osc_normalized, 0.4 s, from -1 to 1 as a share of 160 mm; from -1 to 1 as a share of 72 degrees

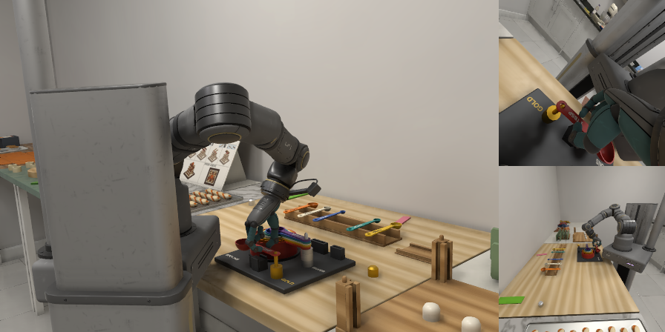R 88 -210 62, 0 -2 -100, -71 70 -1, 6, tips 15 25 91, 16 49 92, 5 38 53. Base. Camera -929 -365 444, 97 17 -19, 16 -99 -6

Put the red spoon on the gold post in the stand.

[0.001, -0.001, -0.033, -0.003, 0.011, -0.007, 1.00, 0.000, 0.000, 0.000, 0.000, 0.000, 0.000, 0.000, 0.000, 0.000, 0.000, 0.000, 0.000]
